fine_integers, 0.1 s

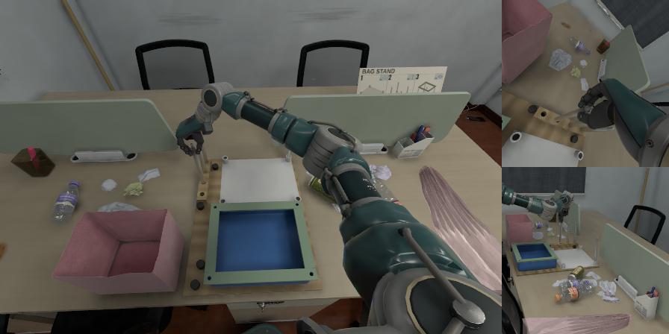R 663 -67 968, 1 -1 -100, 45 89 0, 8, tips 15 36 125, 24 56 125, 6 60 126, -10 41 62, -21 40 56. Base. Head -24 49. Camera 126 -35 1469, 60 -27 -76, -41 -91 0
66346,-6694,96804,7192,30461,-57,790,1526,3551,12474,2371,5638,12528,598,6044,12623,-950,4054,6228,-2099,3956,5645,0,0,0,-4190,8542

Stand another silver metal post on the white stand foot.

66363,-6736,97797,7201,30485,-57,0,1505,4221,12286,2368,5545,12525,589,5656,12492,-955,4061,6203,-2108,3954,5673,0,-5,0,-4183,8543
